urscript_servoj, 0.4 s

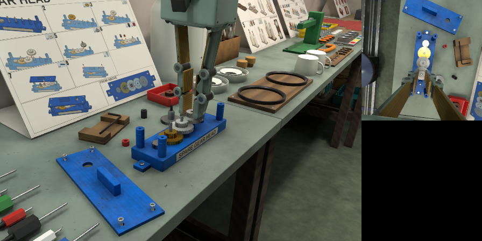R joints -18 59 95 0 26 -73, 815 254 78, 0 0 -100, 100 2 0, 22. Torso joints 233. Base. Camera 464 774 331, 53 -73 -42, -80 -60 4
servoj([-0.3138, 1.0252, 1.6663, -0.0027, 0.4464, -1.2733])
rq_move(224)
set_torso([0.233])
set_base([0.000, 0.000, 0.0000])

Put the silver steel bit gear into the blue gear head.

rq_move(203)
set_base([0.000, 0.000, 0.0002])
